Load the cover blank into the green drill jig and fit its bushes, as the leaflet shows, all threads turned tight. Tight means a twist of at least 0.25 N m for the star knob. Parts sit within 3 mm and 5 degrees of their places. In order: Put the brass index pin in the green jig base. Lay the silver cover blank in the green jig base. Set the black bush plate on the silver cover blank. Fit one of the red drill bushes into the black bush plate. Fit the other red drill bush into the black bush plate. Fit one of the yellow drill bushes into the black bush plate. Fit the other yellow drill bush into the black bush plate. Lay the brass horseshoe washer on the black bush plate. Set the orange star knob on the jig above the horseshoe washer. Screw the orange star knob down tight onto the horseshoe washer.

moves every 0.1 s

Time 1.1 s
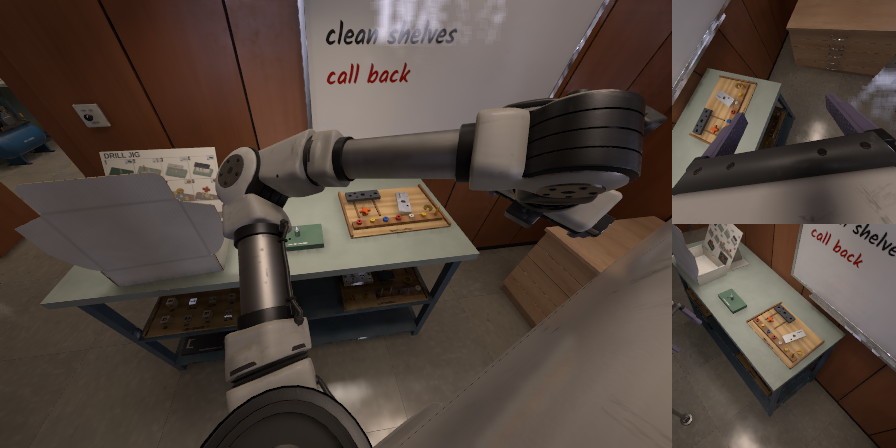C542 R577553322557565550561507421110e465544327

hold
B501498498
B505494494
B509487488
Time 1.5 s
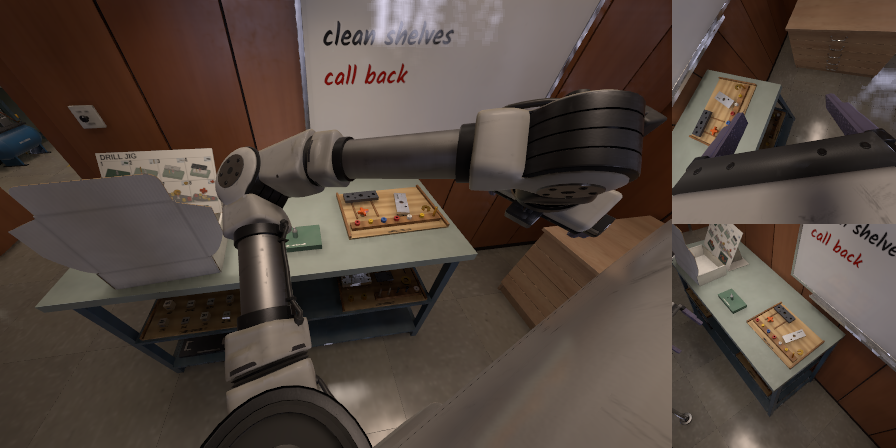C542 R577553322557565550561507421110e465544328

B514480482
B518473476
B522468472
B524464468
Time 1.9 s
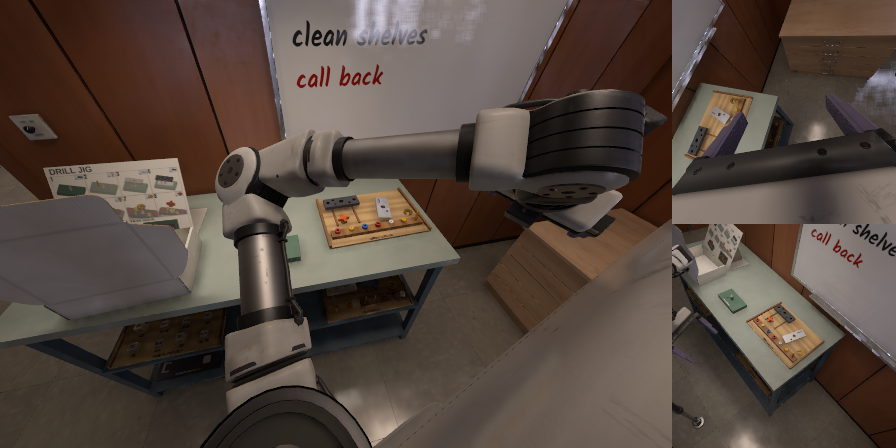C542 R577553322557565550561507421110e462544324

B527461465
B528458462
B529457461
B529457461
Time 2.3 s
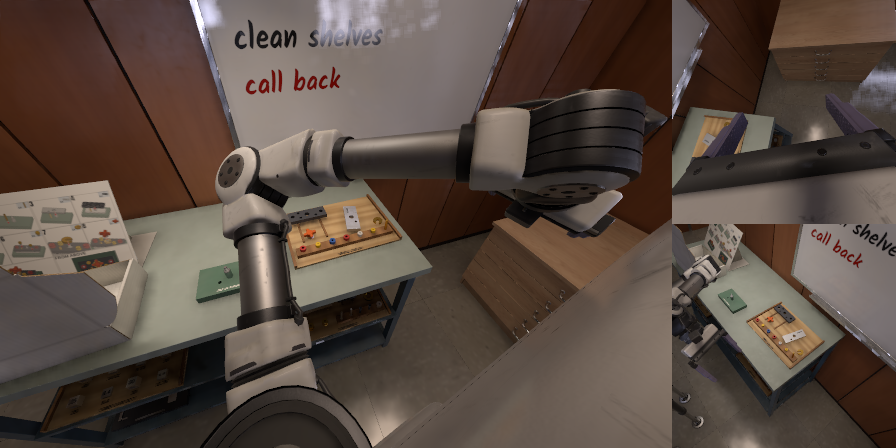C542 R577553322557565550561507421110e462544324

B528458462
B526460464
B524463467
B522467470
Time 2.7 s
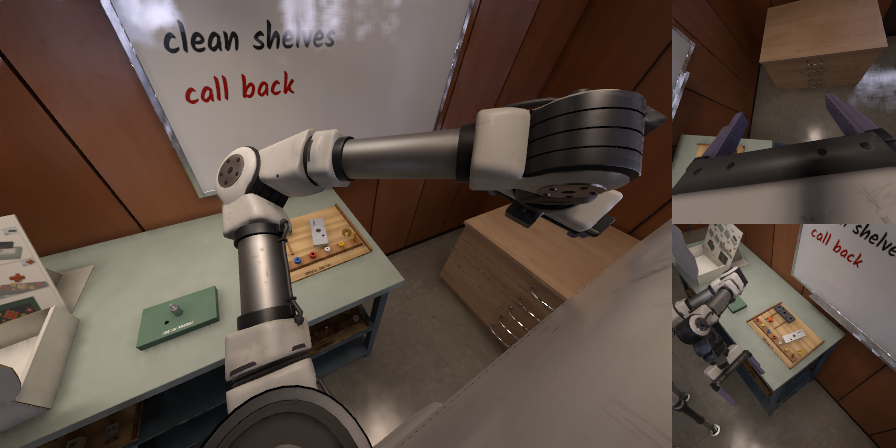C542 R577553322557565550561507421110e462544324

B519473475
B515479480
B511485486
B506491492
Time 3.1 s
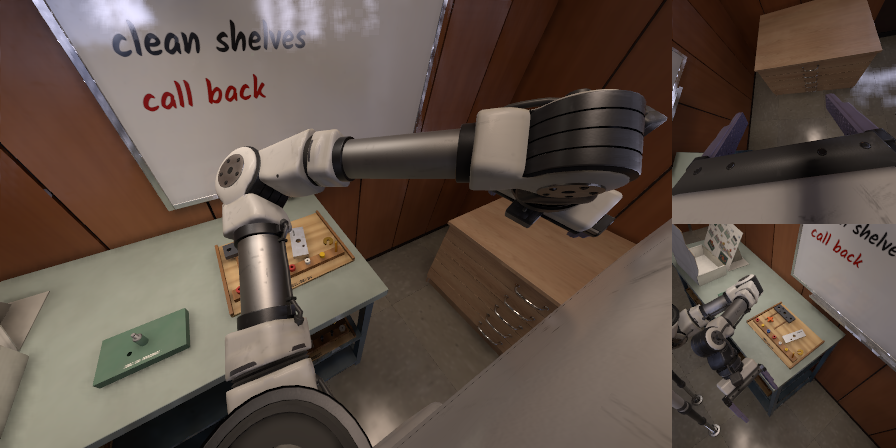C542 R577553322557565550561507421110e464544326

hold
hold
hold
hold
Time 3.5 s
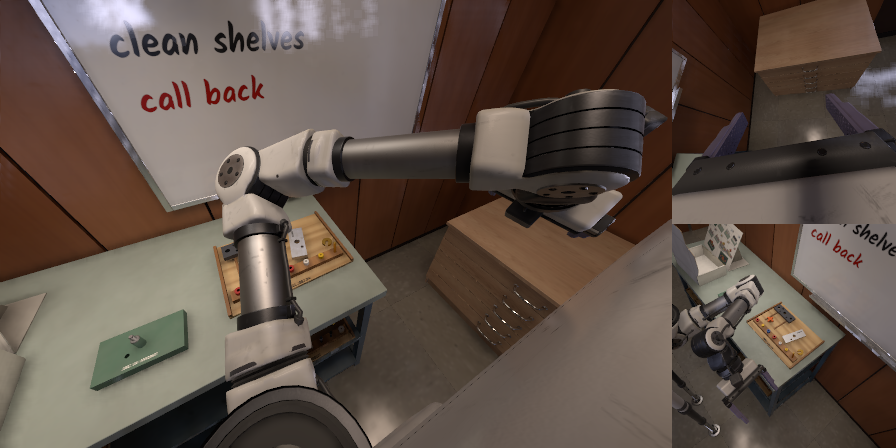C542 R577553322557565550561507421110e465544327

hold
hold
hold
R496500503500499500460
R489502508499497501460
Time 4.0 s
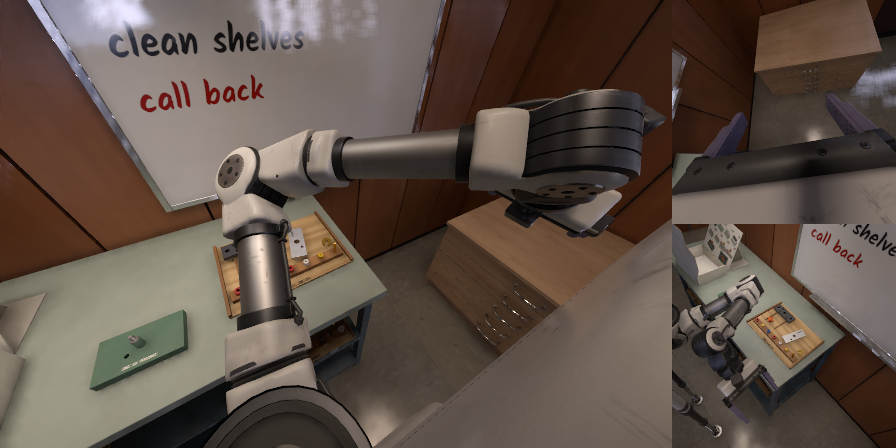C542 R577553322557565550561507421110e464544327

R475508518498492501460
R460515528497488502500
R448527536496484502460
R443538539495482502466e455528487
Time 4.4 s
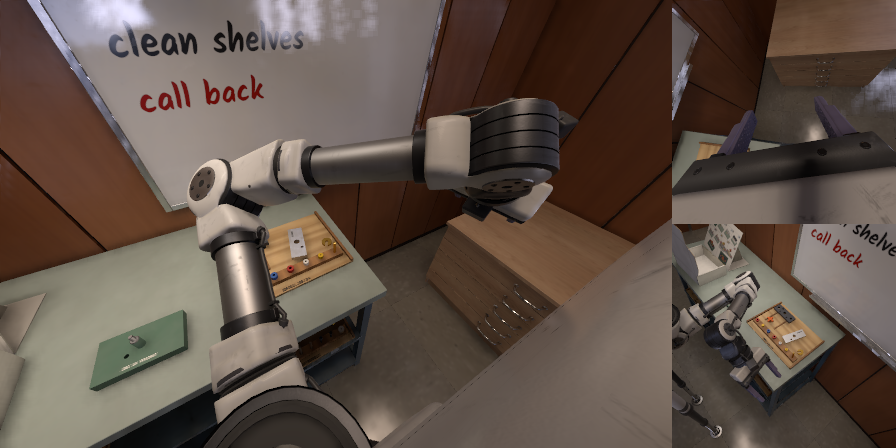C542 R561559334547569556573505432074e452549324

R441546540495481502500e456533485
R441549541495481502500e457533481
R441550540495482502500e459531477
R441550540495482502500e463532476
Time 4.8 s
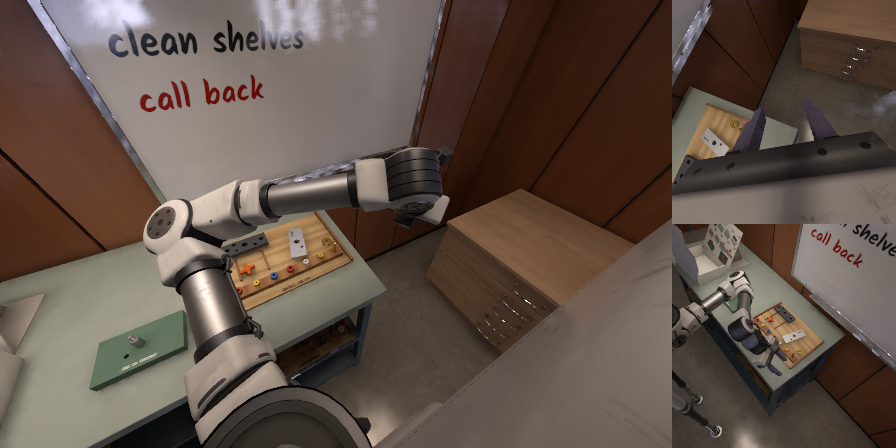C542 R537579351530574561588503453054e433563316

R441550540495481501500
R441550540495481501500
R442550538495482501500
R445549536495483500500
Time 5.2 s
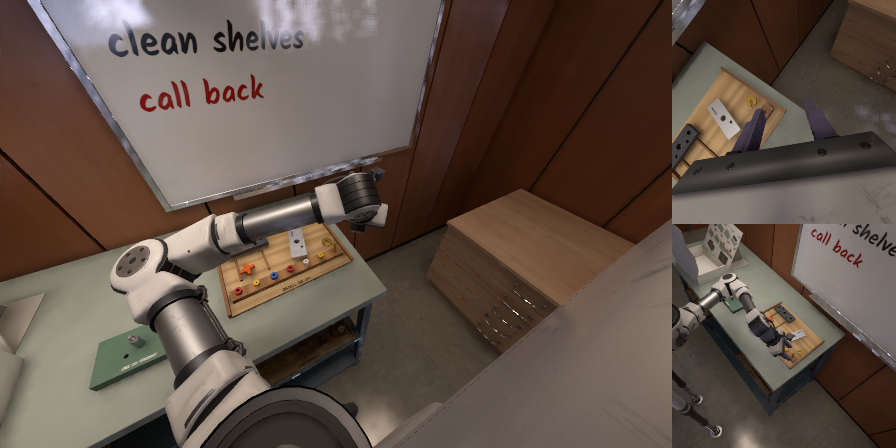C542 R512600367513579560598501478054e421576306

R452546532496484500500
R460542527497487500500
R473533519498491500500
R484524511499495500500
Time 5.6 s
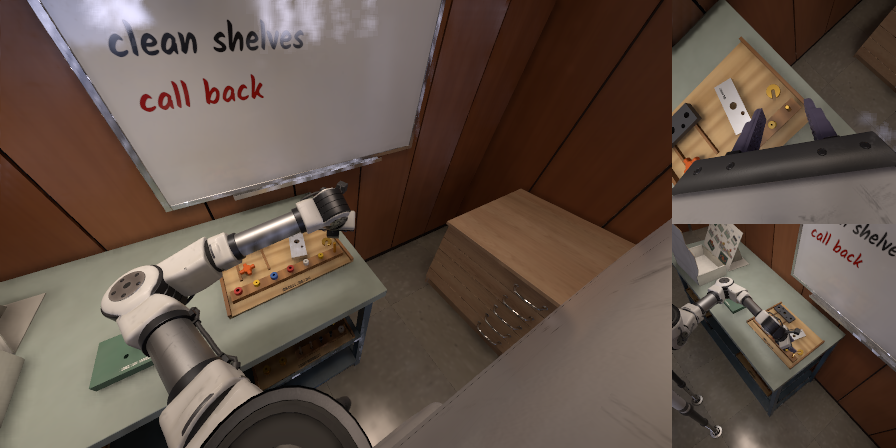C542 R496617378503582558600500495054e417585300

R493513505
R497506502500499500500
R499502501
hold
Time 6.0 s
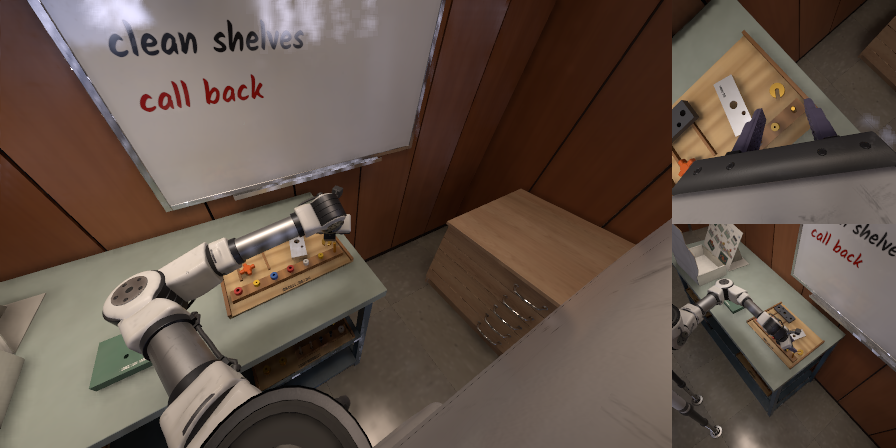C542 R493622380501582557600500499054e416587299

hold
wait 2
R502500502500500500476
R504501504
R506506506500499500500
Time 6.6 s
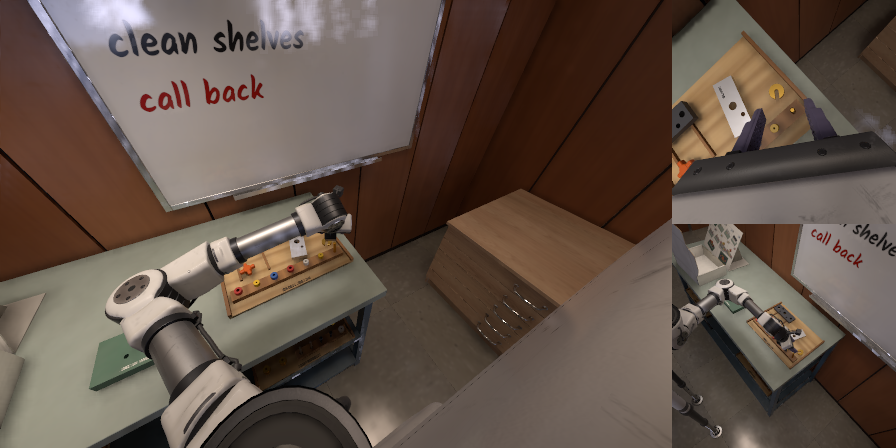C542 R494622381501582557600500499054e417587300

R507513506
R506520505
R503525503
R501526501
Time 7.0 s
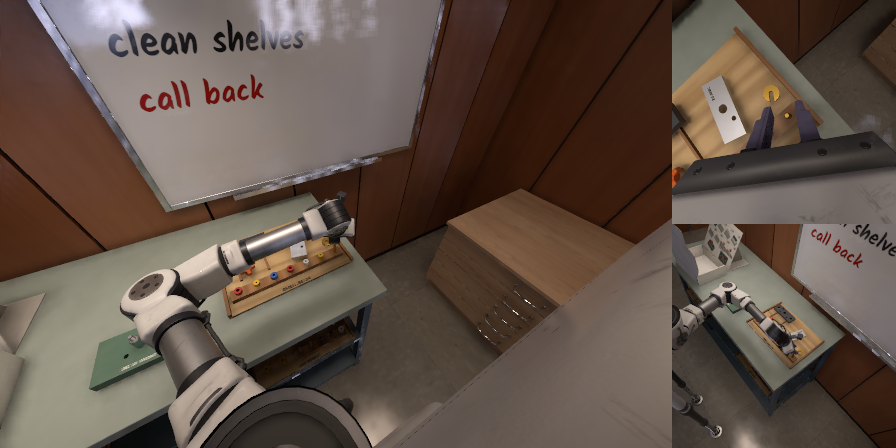C542 R496630383500582557600500500030e419590302

R500524500
R500519500
R500515500
R499508500
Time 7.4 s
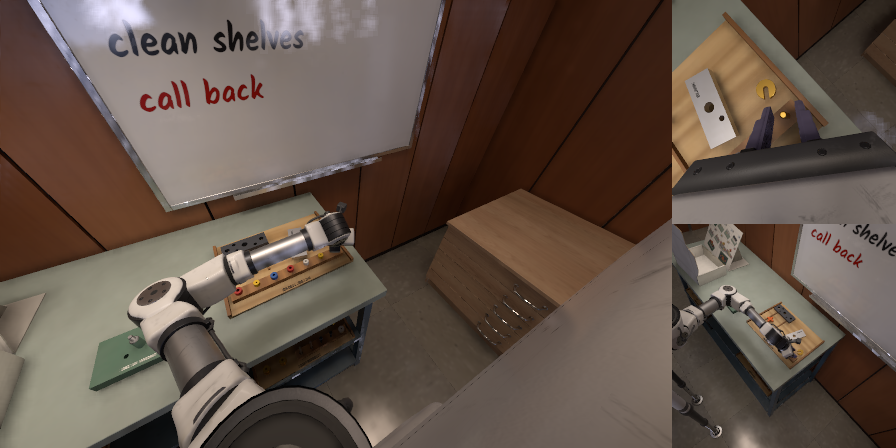C542 R496638383500582557600500500030e420595301

R499504500
R500501500
hold
R500500500500500500469
hold
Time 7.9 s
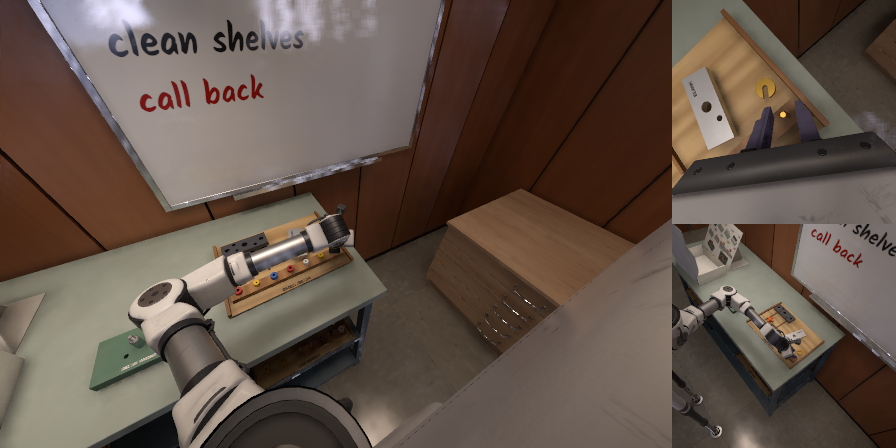C542 R496639383500582557600500500030e420595301

hold
hold
hold
hold
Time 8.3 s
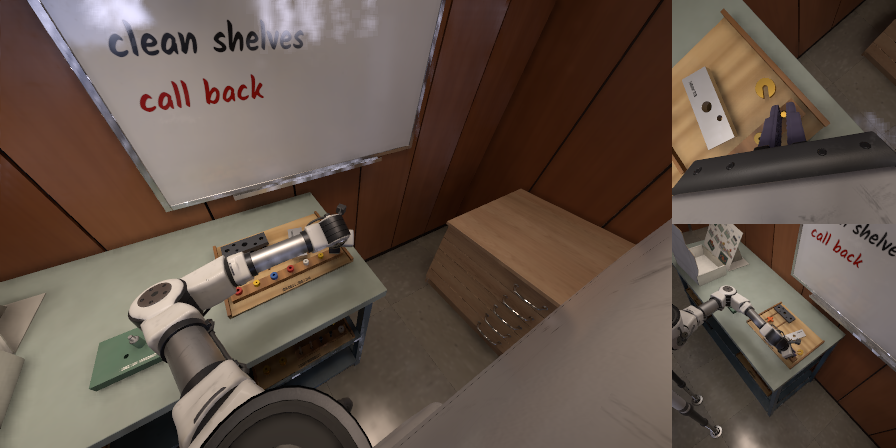C542 R496639383500582557600500500008e420595301

hold
hold
R500492500
R500482500
R499469499500499500500
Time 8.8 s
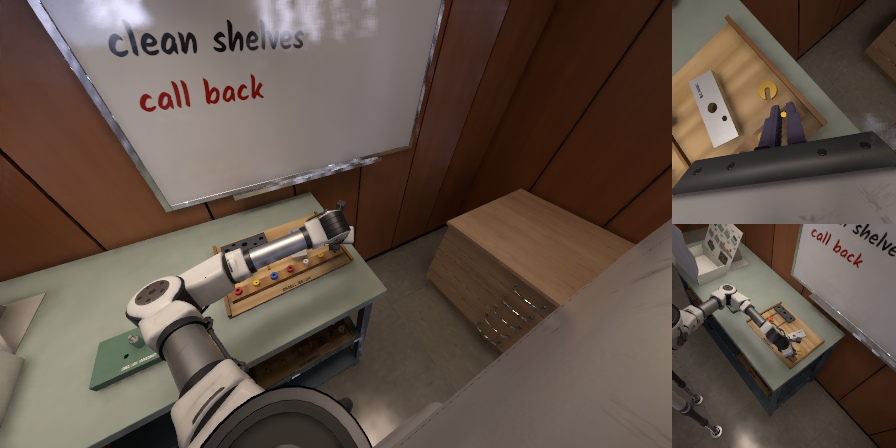C542 R496634383500582557600500500008e419594301

R495461497500497500500
R482464489500493500500
R467473480500487500500
R451486470500480500500
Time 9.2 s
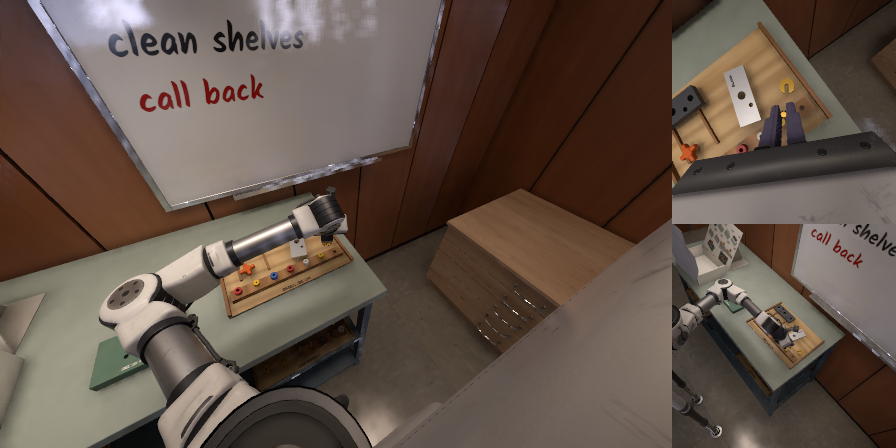C542 R486621377493582557599500513008e416587298

R441495464500475501500
R436499460499473501500
R435500459499473500500
R435501459500473500500
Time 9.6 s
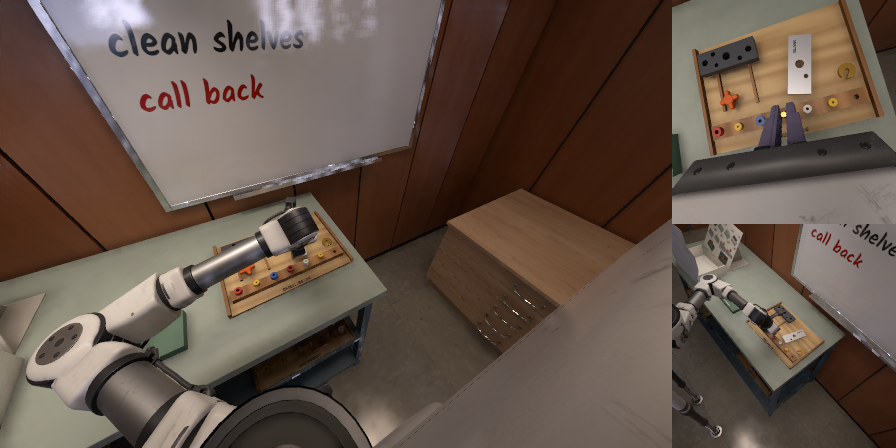C542 R459620361472582550587500549008e406587281

R435501459500473500500e482487449
R435500458499473500500e485473449
R435500457499473500500e488468446
R436501457499473500500e492479447
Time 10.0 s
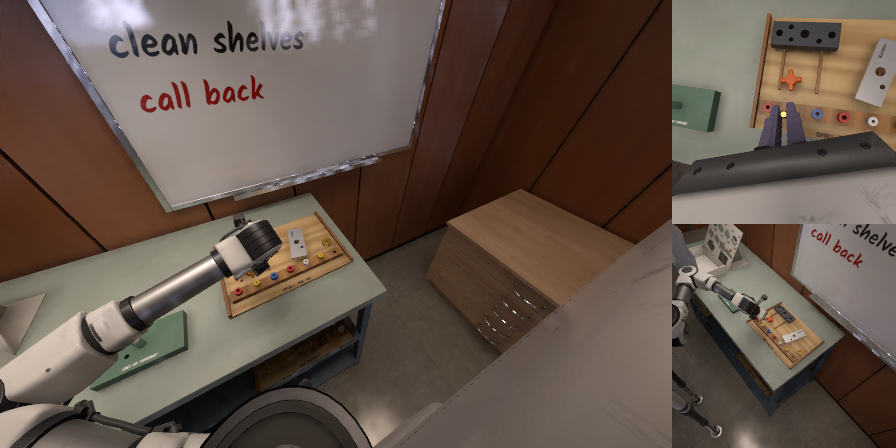C542 R436621345457582538566500575008e399580258

R437501457500473501500e496475448
R438500457500473501500e500480452
R438498457500473500500e503490455
R438500457499473500500e504498459
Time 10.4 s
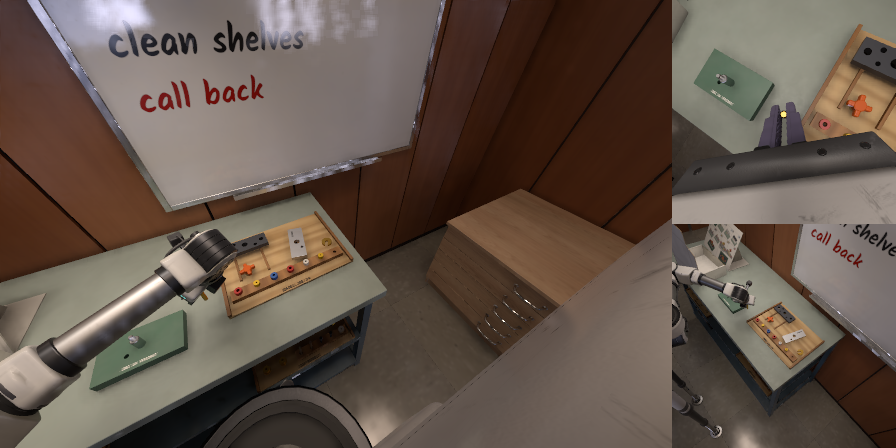C542 R406620325445582516527499596008e398573237

R438501457499473500500e506483462
R439500457499474500500e508478469
R441499458500474501500
R447501462500477501500
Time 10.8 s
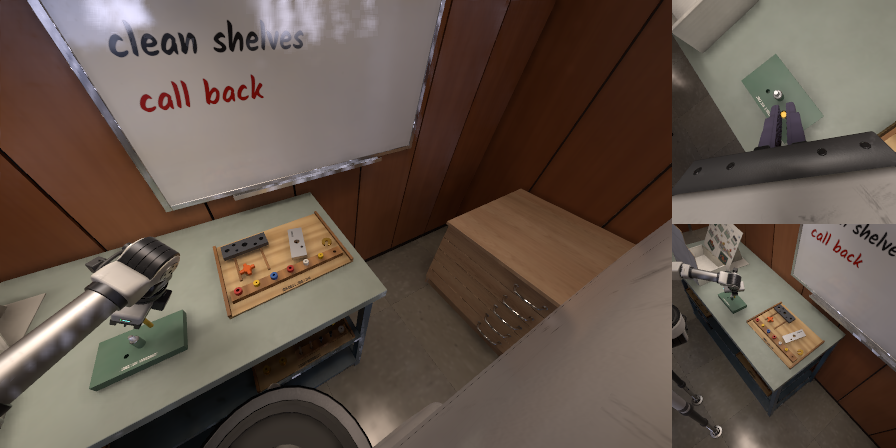C542 R381620307443582494489500599008e401567223

R454503468500480501500
R466513476500485500500
R478523484500490500500
R489527492500495500500
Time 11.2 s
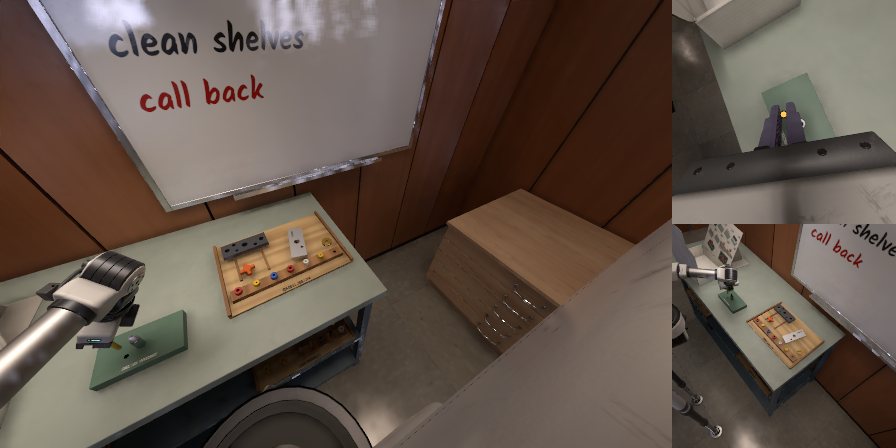C542 R368627298445582483470500595008e402570218

R496523498
R500516500
R501508500
R501503500
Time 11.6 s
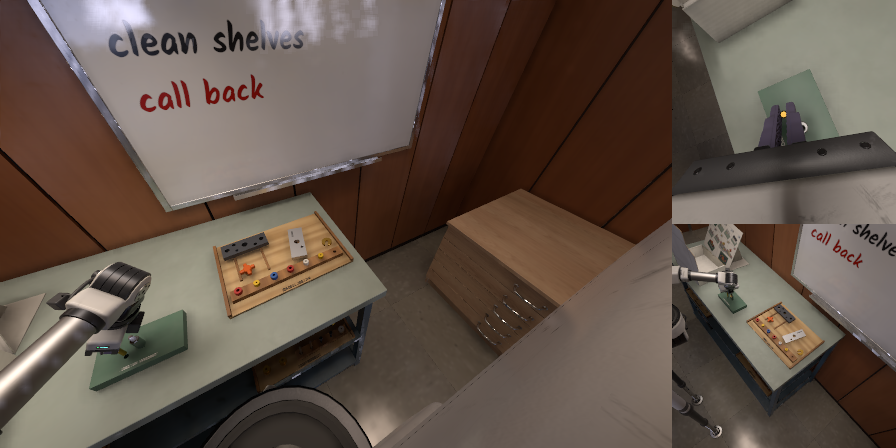C542 R367633298445582482469500595008e402574218

hold
hold
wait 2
R499502500
R498505500
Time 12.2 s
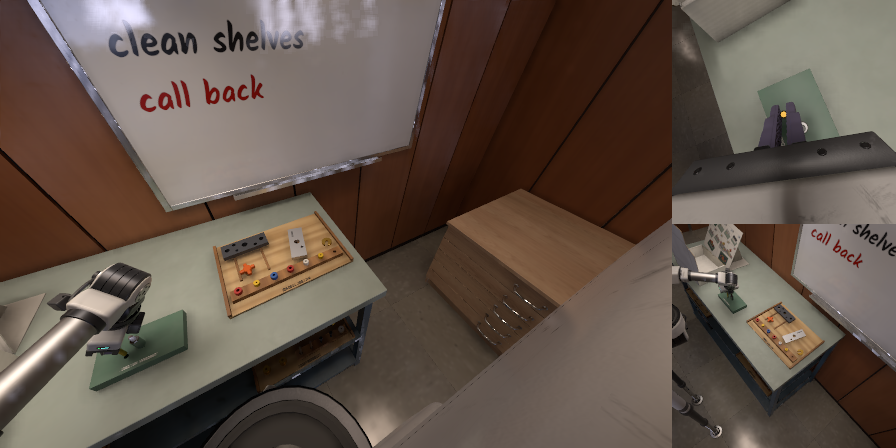C542 R367634298446582483470500595008e402574218

R497506499
R498505499500500501500
R499504499
R500505500
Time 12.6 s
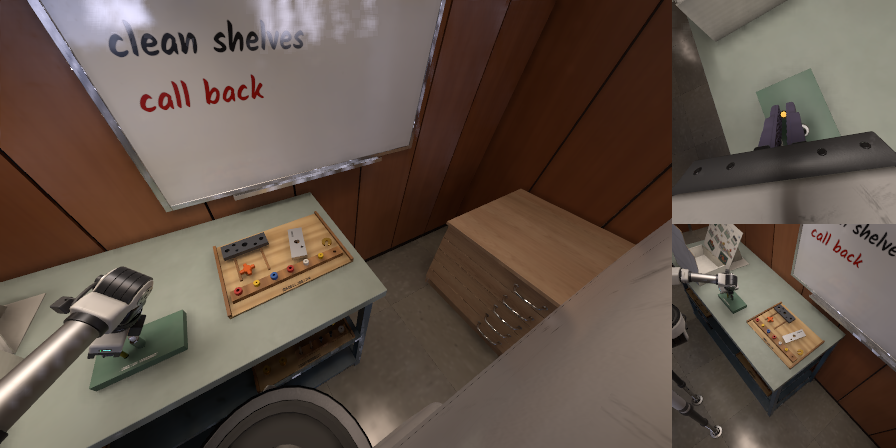C542 R366636297445582483470500595008e402575218

R500506500
R500506500
R500507500
R500506500
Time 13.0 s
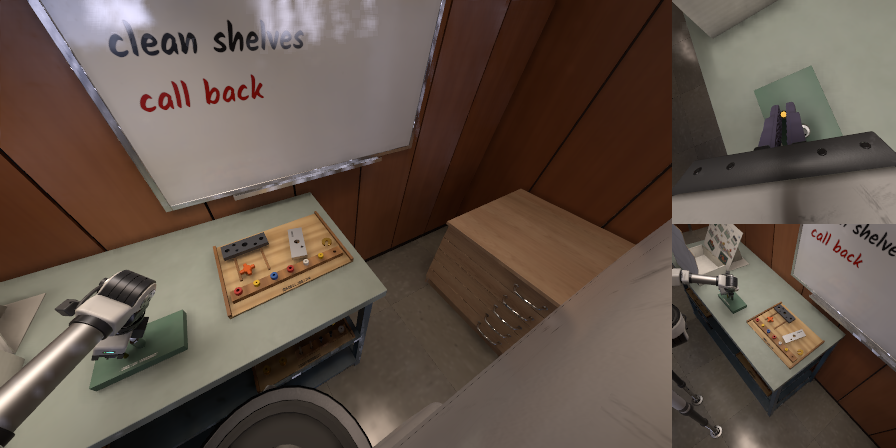C542 R367638297445582482470500595008e402576218

R500505500
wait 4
R500500500500500500514
hold
hold
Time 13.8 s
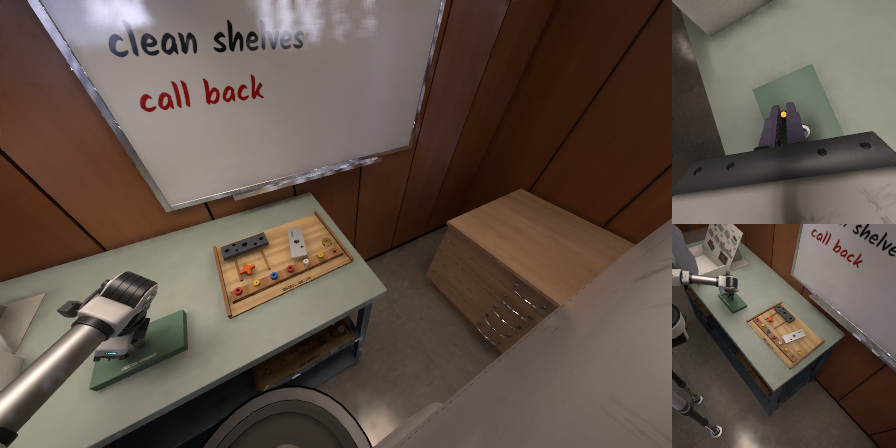C542 R366639297445582482469500595008e402577219

hold
hold
hold
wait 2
R500496500
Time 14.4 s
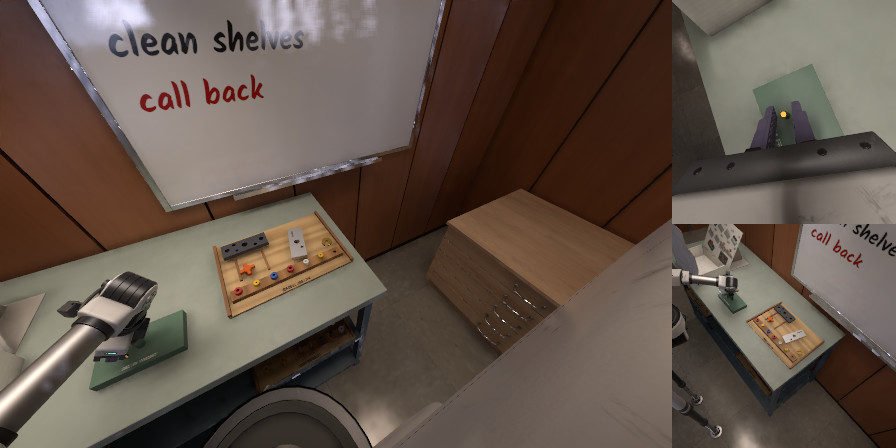C542 R366639297445582482470500595022e402577219

R500492500
R500489500
R500489501500500500540
R503492505500502499540
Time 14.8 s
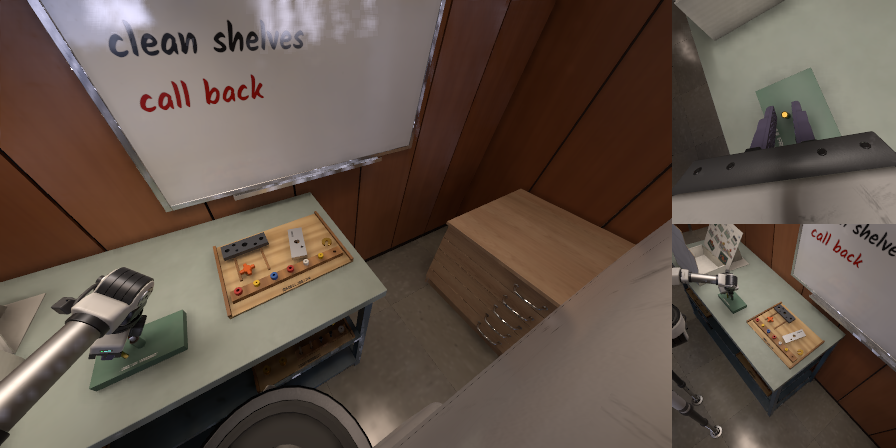C542 R367635298445582483469500595022e402575218

R510497511501505498540
R523500525501511496540
R535501539501518493540
R544502549501522492530
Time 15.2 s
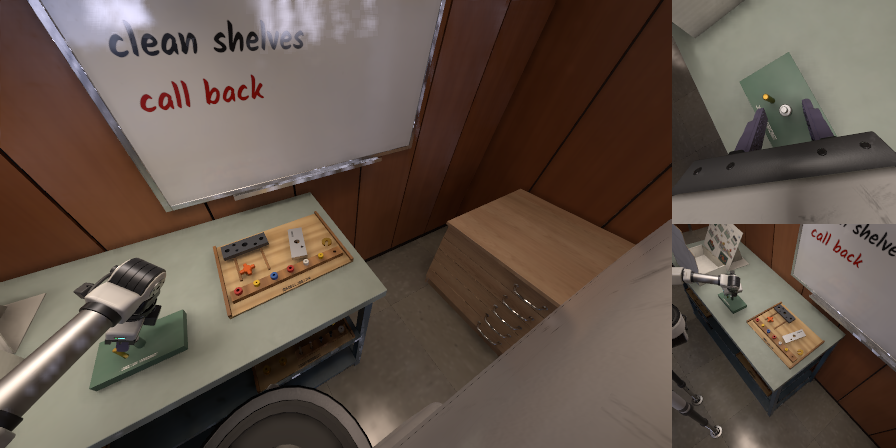C542 R375635307448585492485500599057e401575223

R548502552501524491500
R550501553499525490500
R551501553499525490500
R551501553498525490500
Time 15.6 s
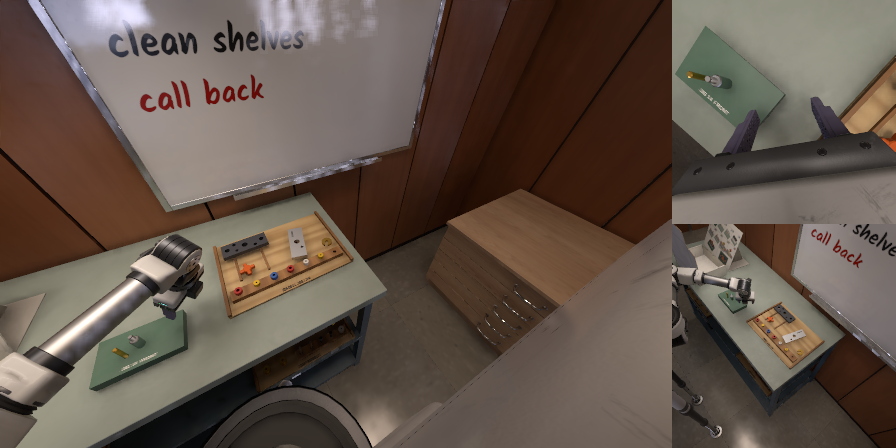C542 R396635329460591508520501598072e398577237

R551502553497525491500
R550501552497525491500
R551501551496525491500
R550501551495525492500
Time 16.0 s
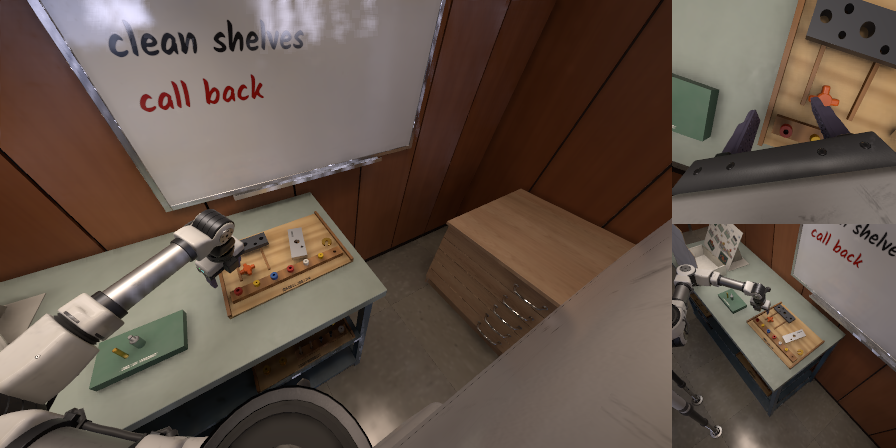C542 R418636351477596514554501584072e399578259

R550501551494525493500
R550501550494525493500
R550501549494525493500
R549501549493524494500
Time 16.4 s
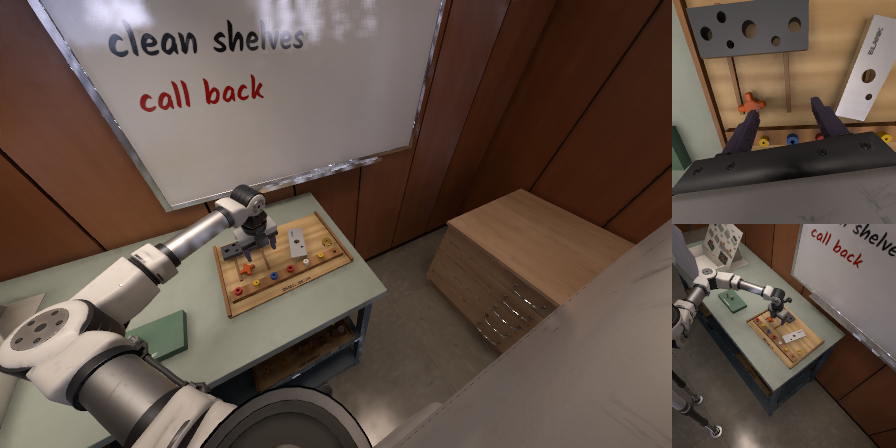C542 R439636372491599511581501559072e406578284

R547501547493523496500
R541505541494521497500
R533510533495518498500
R523514523496512498500
